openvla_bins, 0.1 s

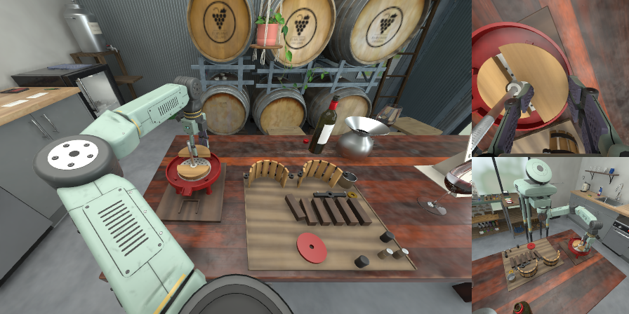R -157 -39 676, 0 76 65, 44 -58 69, 53. Base. Head 0 40. Camera 555, 0 -77 -64

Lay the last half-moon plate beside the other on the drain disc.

128 133 130 128 128 128 90 128 128 128 128 128
